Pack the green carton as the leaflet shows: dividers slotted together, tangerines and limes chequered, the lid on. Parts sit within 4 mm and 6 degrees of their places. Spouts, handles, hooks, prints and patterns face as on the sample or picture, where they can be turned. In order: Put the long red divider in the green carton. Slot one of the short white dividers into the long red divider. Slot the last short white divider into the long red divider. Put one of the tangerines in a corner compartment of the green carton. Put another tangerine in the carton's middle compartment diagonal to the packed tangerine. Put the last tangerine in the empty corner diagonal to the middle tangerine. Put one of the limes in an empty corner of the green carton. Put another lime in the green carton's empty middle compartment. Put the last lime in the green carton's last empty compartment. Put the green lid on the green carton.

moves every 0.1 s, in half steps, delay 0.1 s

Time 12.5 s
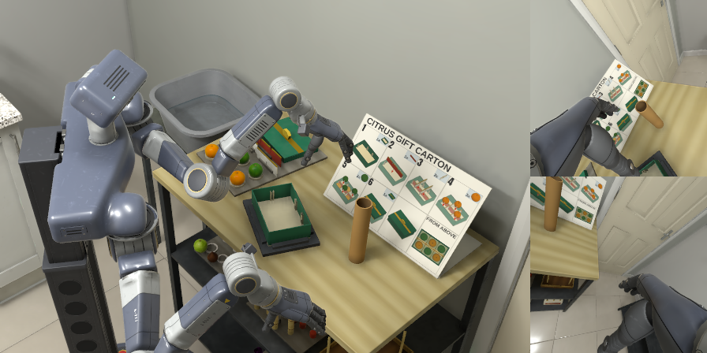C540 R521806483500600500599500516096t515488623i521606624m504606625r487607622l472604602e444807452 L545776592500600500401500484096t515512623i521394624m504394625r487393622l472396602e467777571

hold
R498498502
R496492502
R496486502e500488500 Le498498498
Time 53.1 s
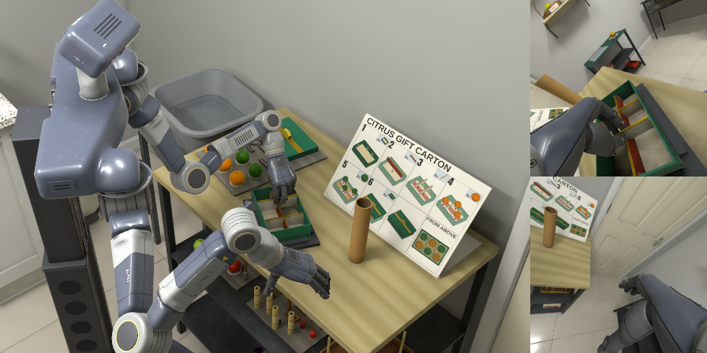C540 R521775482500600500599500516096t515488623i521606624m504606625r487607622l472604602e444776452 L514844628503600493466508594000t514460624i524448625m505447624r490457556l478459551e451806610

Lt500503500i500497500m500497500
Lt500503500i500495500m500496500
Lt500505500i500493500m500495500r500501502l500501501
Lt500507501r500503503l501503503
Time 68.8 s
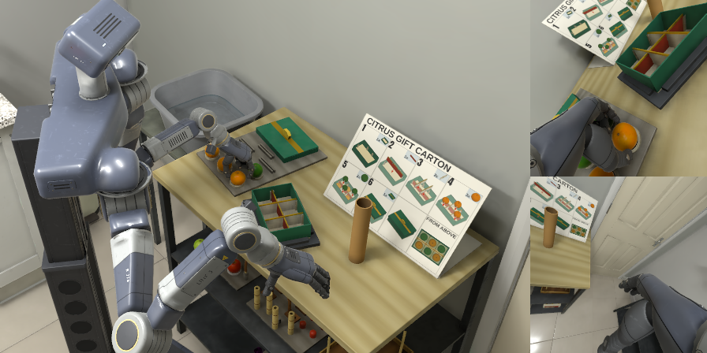C540 R521775483500600500599500516096t515488623i521606624m504606625r487607622l472604602e444776452 L483852665495600500400495498034t515486624i515420625m506456574r491460566l479461559e399817624

hold
hold
Lt500494500i500506500
Li500510500
Lt500499500i500505500
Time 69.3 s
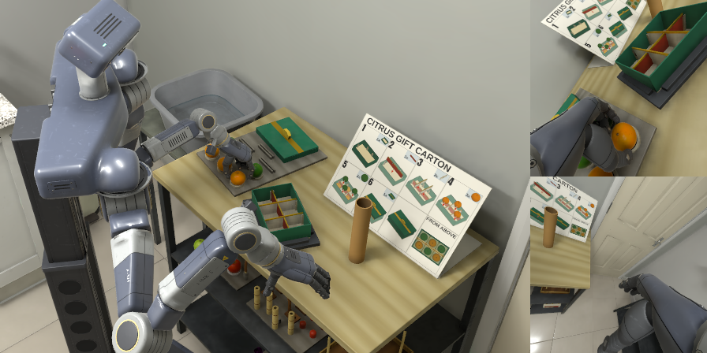C540 R521775483500600500599500516096t515488623i521606624m504606625r487607622l472604602e444776452 L483852665496600500400496498032t515486624i515421625m506456574r491460566l479461559e398817624

Lt500499500i500501500
Lt501492499i501506499m500500499r500500499l500500499
Lt501485498i501512498m500500497r500500497l500500497
Lt501483497i501515497
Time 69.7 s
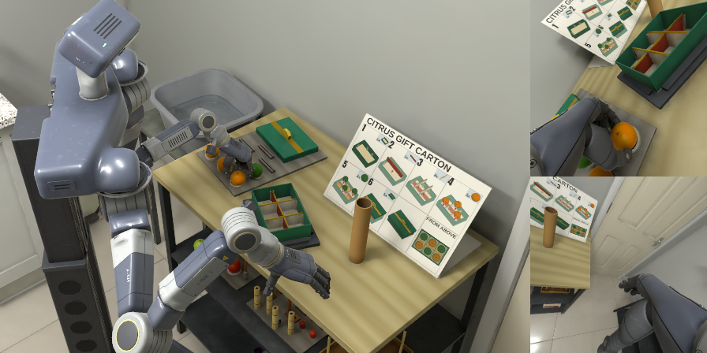C540 R521775483500600500599500516096t515488623i521606624m504606625r487607622l472604602e444776452 L483852665496600500400496498029t515484624i515424625m506456574r491460566l479461559e398817624

Lm500500497r500500497
L498498500t501483497i502516497m500500497r500500497l501499498
L498494500m500500497l501499498
L498488502m500500497r500500497l501499498
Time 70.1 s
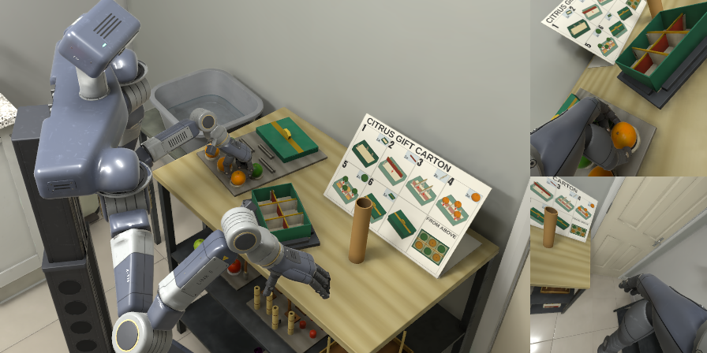C540 R521775483500600500599500516096t515488623i521606624m504606625r487607622l472604602e444776452 L483852665496600500400496498026t515482624i515425625m506456570r491460563l479461556e398817624

L498478502m500500497r499500497l500500498
L496474500
L496484500m501500497r500499497l500500498
hold
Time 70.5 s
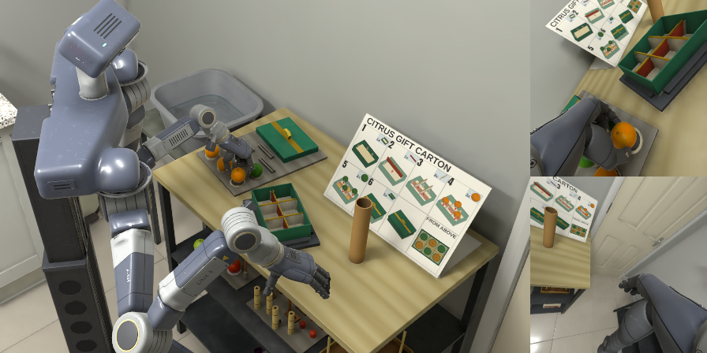C540 R521775483500600500599500516096t515488623i521606624m504606625r487607622l472604602e444776452 L483848665496600500400496498026t515482624i515426625m506456566r490460559l479460553e401818623

L498498500
Lm500499498r499499499l500499499
L500488502
L500460502
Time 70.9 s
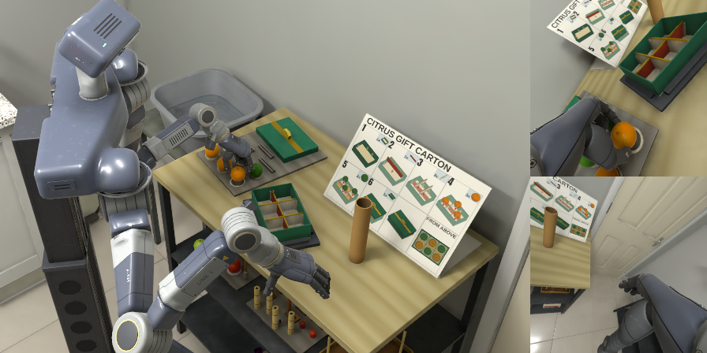C540 R521775483500600500599500516096t515488623i521606624m504606625r487607622l472604602e444776452 L483847665495600500400495498026t515482624i515426625m507456564r490459557l479460552e401818623

L501434494500504500500r500498499l500499499
L510420479500514500500
L524422462500524500500
L540450442500530500500
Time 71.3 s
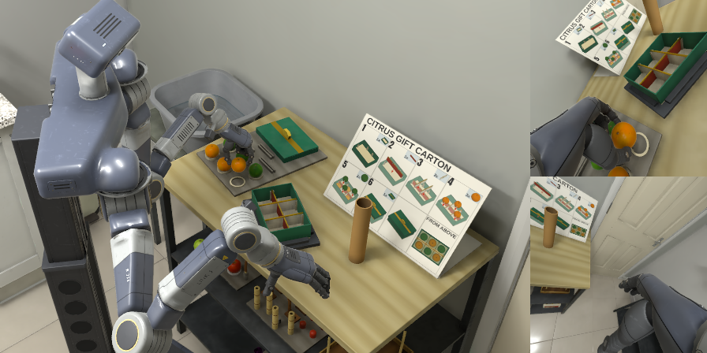C540 R521775483500600500599500516096t515488623i521606624m504606625r487607622l472604602e444776452 L484837664496600500400496500027t515482624i515426625m507455563r490458556l478458551e421817612

L550480425500534502500e532490481
L553496417500534502500e518492480
L553500417500532500500e514494481
L550506425500530498500e514494483
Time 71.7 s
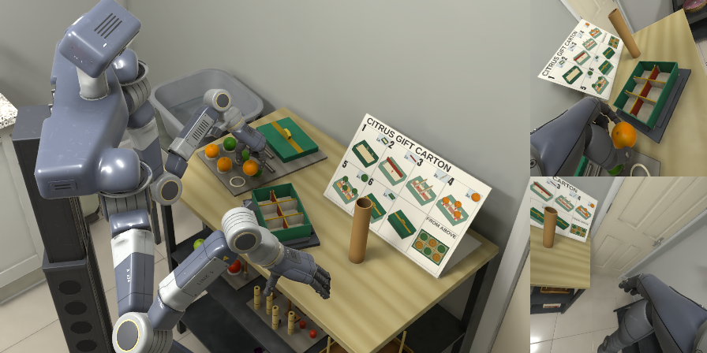C540 R521775483500600500599500516096t515488623i521606624m504606625r487607622l472604602e444776452 L495828647495600501404495527027t515482624i515426625m507455563r490457556l478458551e431815608

L540514440498526498500
L524528464498520500500
L510534485500514500500
L500522496
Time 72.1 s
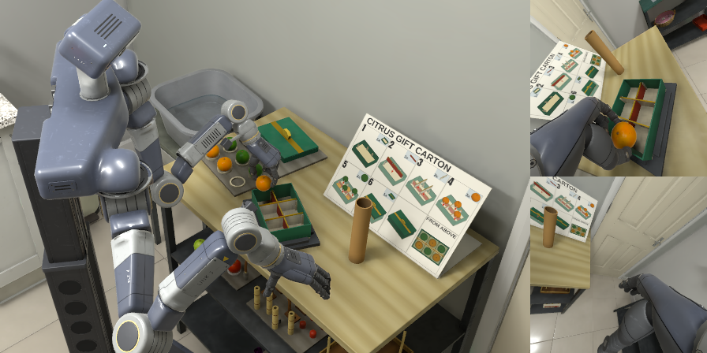C540 R521776482500600500599500516096t515488623i521606624m504606625r487607622l472604602e444776452 L505832633496600502411495545027t515482624i515426625m507455563r490457556l478458551e432814606

hold
hold
hold
L498518502
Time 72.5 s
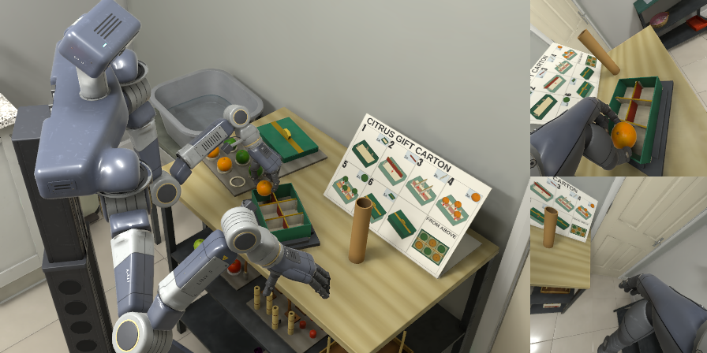C540 R521775483500600500599500516096t515488623i521606624m504606625r487607622l472604602e444776452 L505834633496600502412495548027t515482624i515426625m507455563r490457556l478458551e431815606

L498538504
L498542504
L498536502
L498526502
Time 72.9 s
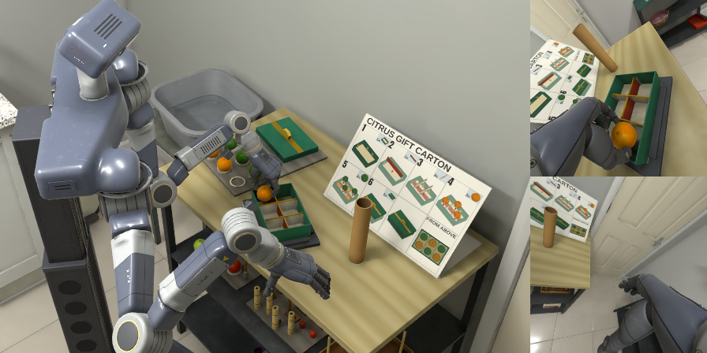C540 R521775483500600500599500516096t515488623i521606624m504606625r487607622l472604602e444776452 L505841633496600503412495548027t515482624i515426625m507455563r490457556l478458551e427816608

L498518502t502484498
L498510500
hold
hold
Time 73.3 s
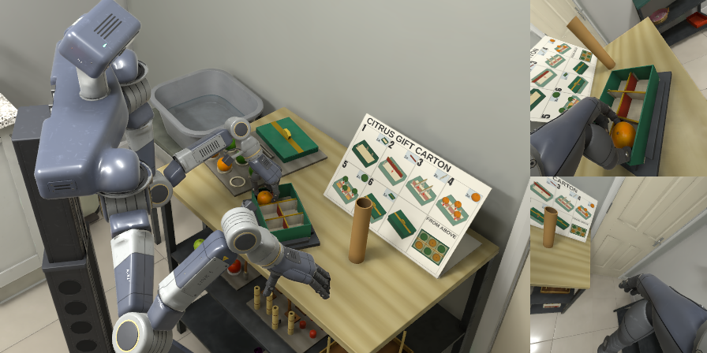C540 R521775483500600500599500516096t515488623i521606624m504606625r487607622l472604602e444776452 L505846633496600503412495548027t515482624i515426625m507455563r490457556l478458551e424817609

hold
Lt501492499i501508499
Lt499500500i500501500
Lt500502500i500499500
Lt500503500i500497500
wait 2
L498490502
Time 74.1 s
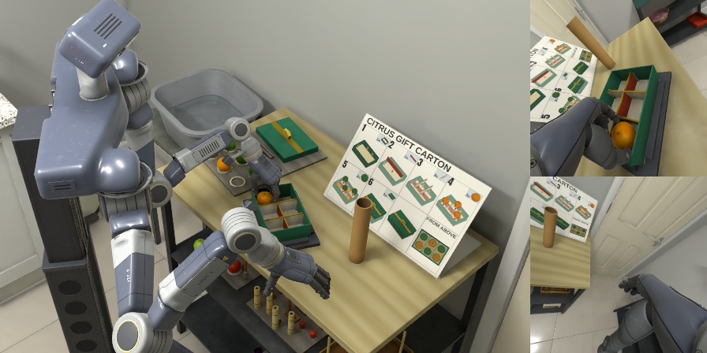C540 R521775483500600500599500516096t515488623i521606624m504606625r487607622l472604602e444776452 L505846633496600503412495548030t515484625i515423625m507455563r490457556l478458551e424817609

L498478502
L493458509498496498500e521494488
L484438522498490498500i500498500e527492487
L467444543498482498500i500499500m500501502r500501502l500501501
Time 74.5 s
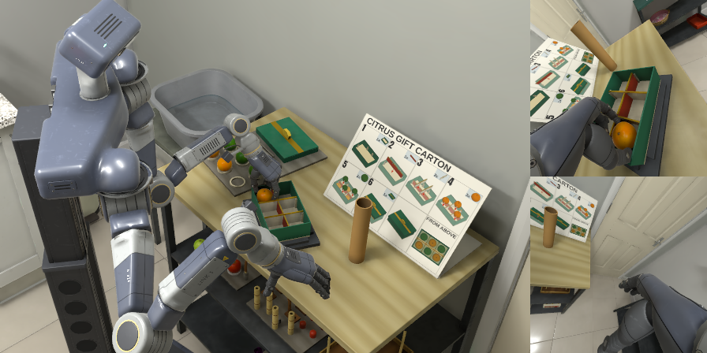C540 R521775483500600500599500516096t515488623i521606624m504606625r487607622l472604602e444776452 L505841633497600502412496547031t515485625i515422625m507455563r490457556l478458551e427816608

L451472569498474498500m500501506r500502504l500502504
L439494584498472498500t500499500i500501500m500502507r500501503l501503504
L437502590498470498500m500501507r500501506l501501505
L437504590500470496500m499500506r500501505e482504514
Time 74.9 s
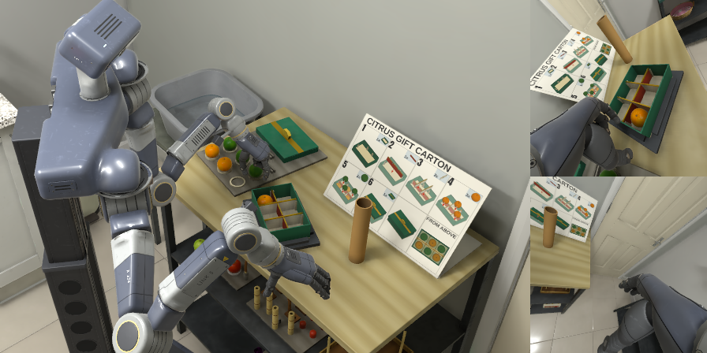C540 R521775482500600500599500516096t515488623i521606624m504606625r487607622l472604602e444776452 L496833647498600500405498531031t515485625i515422625m507457568r490459559l478460554e426817610

L439504588500470496500r500500504l500500502
L439502586500470496500r500500502l500500502
L439502588500470496500r500500502
L441512584500470498500l500500502
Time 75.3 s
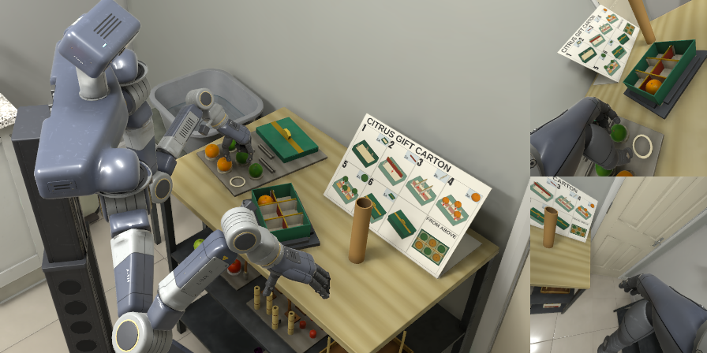C540 R521775483500600500599500516096t515488623i521606624m504606625r487607622l472604602e444776452 L482834666502600500400502507030t515485625i515422625m506457573r490459564l478461557e423817613

L448524573500472498500m500500501
L463536550500476498500r500500501e484502500
L481544524500482498500l501500501e467504489
L493544507502488498500e482500478
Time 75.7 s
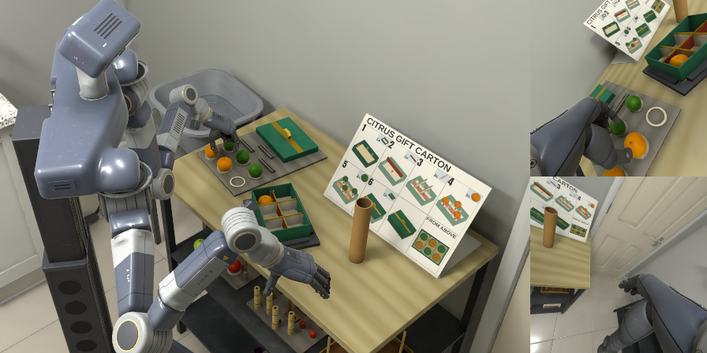C540 R521775483500600500599500516096t515488623i521606624m504606625r487607622l472604602e444776452 L472837681504600500401504488030t515485625i515422625m506457574r490459565l478461559e424817614

L498526502
L500508500500498500500
hold
hold
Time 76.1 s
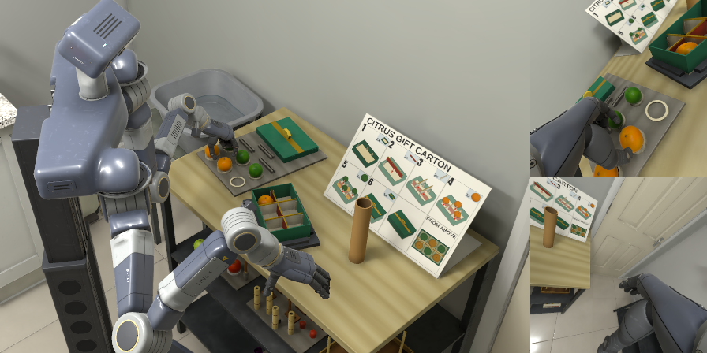C540 R521775482500600500599500516096t515488623i521606624m504606625r487607622l472604602e444776452 L471845683504600501402504480030t515485625i515422625m506457574r490459566l479461560e422817611

L496516500t500502500i500498500
L496532500
L498532500
L496526500
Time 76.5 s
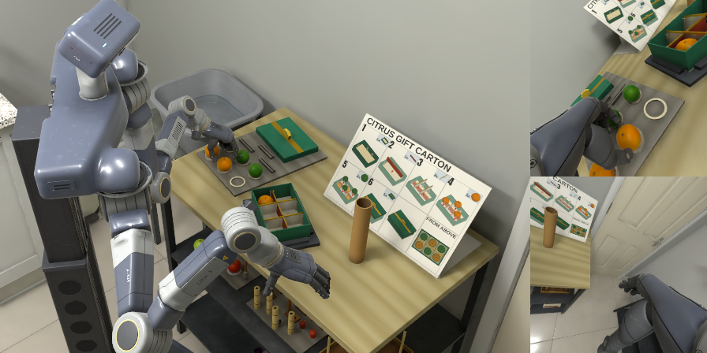C540 R521775483500600500599500516096t515488623i521606624m504606625r487607622l472604602e444776452 L471848683505600501402505480032t515486625i515421625m506457574r490459566l479461560e424817610

L498514500
hold
hold
hold
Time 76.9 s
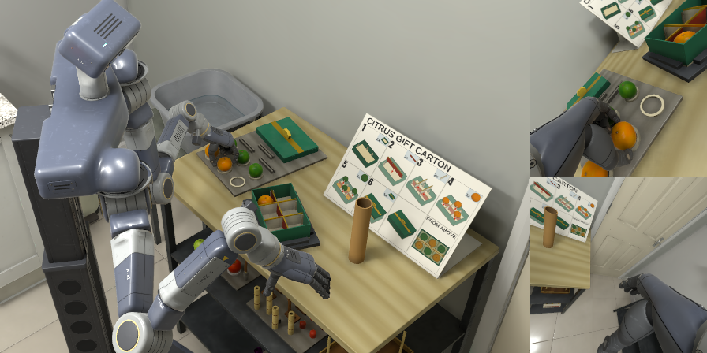C540 R521775483500600500599500516096t515488623i521606624m504606625r487607622l472604602e444776452 L471852683504600501402504480033t515486625i515420625m506457574r490459566l479461560e425816608

Lt500494500i500505500
hold
Li500505500
hold
Lt501491499i501510499m500500498r500500498l500500498
Lt501485497i501515497m501500497r500500497
Lt501484497i501516497m501500497l501500497
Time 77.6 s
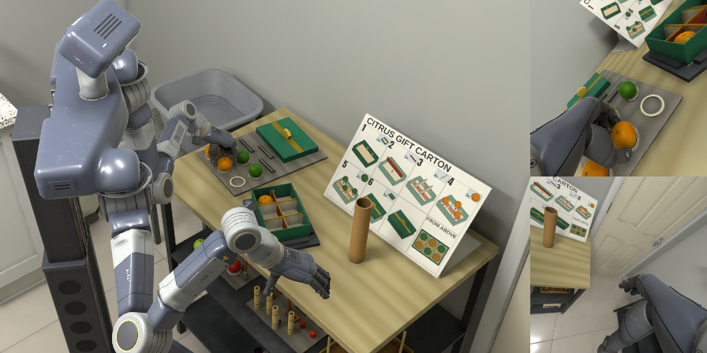C540 R521775483500600500599500516096t515488623i521606624m504606625r487607622l472604602e444776452 L471852683504600501402504480028t515483625i515424626m506457573r490459565l479461559e425816608

Lt501482497i502517497m500500497r500500497l501500497
L498488502i502516497m500500497r500500497
L498466502m500500497r500500497l500500498
L496446502m500500497r500500497l500500498
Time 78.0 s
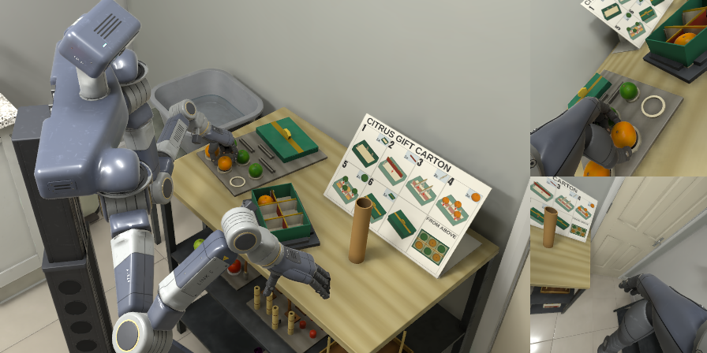C540 R521775483500600500599500516096t515488623i521606624m504606625r487607622l472604602e444776452 L471851683504600501402504480026t515482625i516425625m506457570r490460562l479461556e425816609

L498430498500502500500e496504524
L503422494500504500500m500500497r500499497l500499498e534496520
L521424476500512500500e545494515
L541436452500522500500m500500497l500499498e540492504
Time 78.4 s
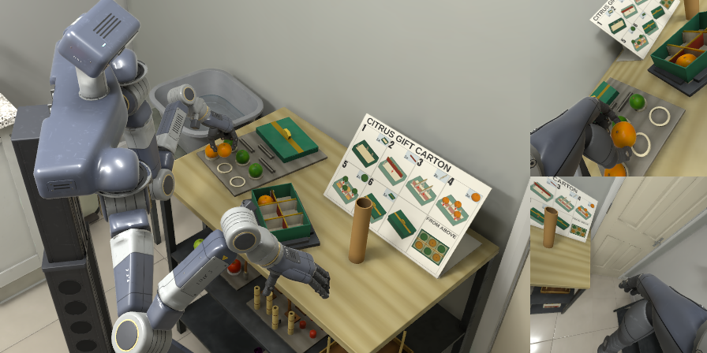C540 R521775483500600500599500516096t515488623i521606624m504606625r487607622l472604602e444776452 L472834682504600501402504483026t515482625i515425625m506457566r491459558l479460553e425817613

L557462433500524500500m500499498r499499498e515496491
L566488424500524498500e490500483
L568500421498524498500e486502482
L568500421498524500500m500499499r500499499l500499499e495498485
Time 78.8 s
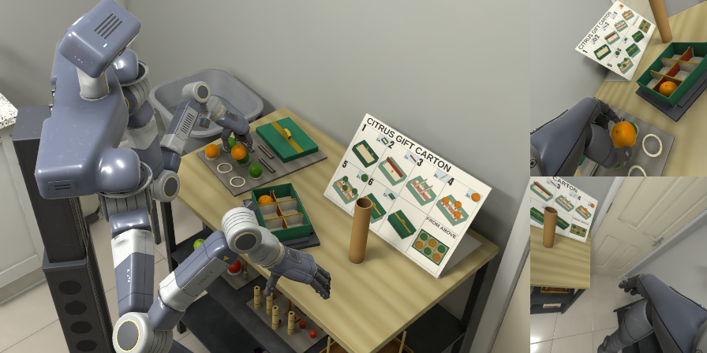C540 R521775483500600500599500516096t515488623i521606624m504606625r487607622l472604602e444776452 L486828666504600500400504501026t515482625i515425625m506456564r490458557l479459552e428816612

L568502421500524500500e508496485
L570500421500524498500e518494480
L568500421498526500500e526490479
L568500421500524500500e530486479
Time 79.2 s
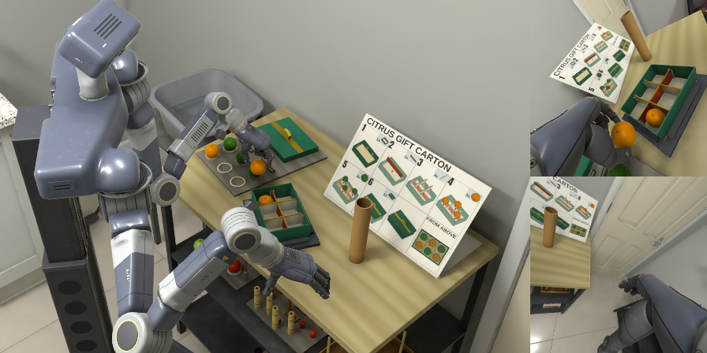C540 R521775483500600500599500516096t515488623i521606624m504606625r487607622l472604602e444776452 L501828648504600499402504520027t515482625i515425625m506455563r490458556l478458551e429816608

L568500423500524498500e532486477
L566500422498524498500e536484478
L561502430500522498500e534482479
L552508441500520498500
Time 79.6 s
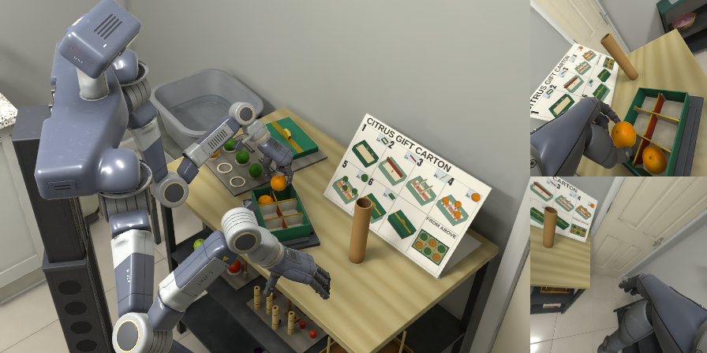C540 R521775482500600500599500516096t515488623i521606624m504606625r487607622l472604602e444776452 L515828632504600498407504536027t515482625i515425625m506455563r490458556l478458551e437812603

L534524461500516500500
L516536482498510500500
L503526494498504498500
L496508502500502498500
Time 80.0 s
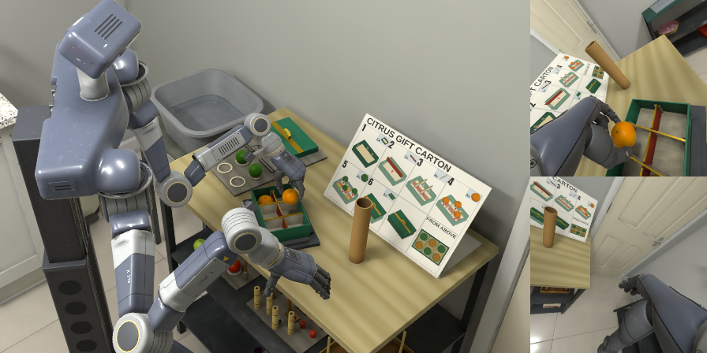C540 R521776482500600500599500516096t515488623i521606624m504606625r487607622l472604602e444776452 L524834622503600498412504548027t515482625i515425625m506455563r490458556l478458551e440810602

hold
hold
L500518502
L500538504
